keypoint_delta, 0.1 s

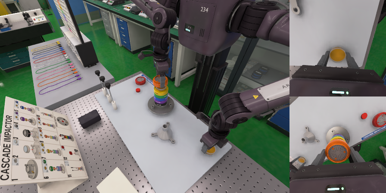R 48 445 569, 0 100 0, -15 0 99, 77. L 246 622 290, 0 100 0, 85 0 52, 54. Base. Camera 652, -5 70 71, 100 7 0

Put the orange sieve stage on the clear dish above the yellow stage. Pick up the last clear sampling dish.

R504509501499501511502501492 L500500500491500495508500505 B500500500
